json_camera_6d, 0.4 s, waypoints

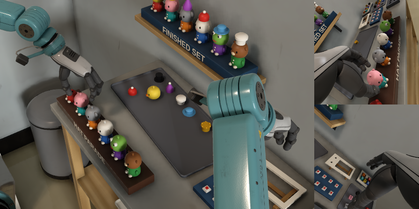R 189 92 773, 0 75 66, 82 -38 43, 96, tips 15 -12 123, 21 106 124, 4 106 125. L -206 -30 1147, 1 75 66, -98 -13 16, 51, tips 15 -13 124, 24 -79 125, 6 -80 125. Base. Camera 832, 0 -75 -66
{"right": {"position": [0.189, 0.092, 0.773], "rotation": [-0.573, -0.542, 0.615, 0.820, -0.382, 0.427], "gripper": 0.096, "thumb": [0.015, -0.012, 0.123], "index": [0.021, 0.106, 0.124], "middle": [0.004, 0.106, 0.125]}, "left": {"position": [-0.206, -0.030, 1.147], "rotation": [-0.209, 0.647, -0.733, -0.978, -0.130, 0.164], "gripper": 0.051, "thumb": [0.015, -0.013, 0.124], "index": [0.024, -0.079, 0.125], "middle": [0.006, -0.080, 0.125]}, "base": [0.000, 0.000, 0.000]}

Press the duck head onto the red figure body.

{"right": {"position": [0.189, 0.092, 0.773], "rotation": [-0.573, -0.542, 0.615, 0.820, -0.382, 0.427], "gripper": 0.096, "thumb": [0.015, -0.012, 0.123], "index": [0.021, 0.106, 0.124], "middle": [0.004, 0.106, 0.125]}, "left": {"position": [-0.146, -0.072, 1.142], "rotation": [-0.288, 0.635, -0.717, -0.958, -0.185, 0.221], "gripper": 0.051, "thumb": [0.015, -0.014, 0.124], "index": [0.023, -0.080, 0.125], "middle": [0.006, -0.080, 0.125]}, "base": [0.000, 0.000, 0.000]}
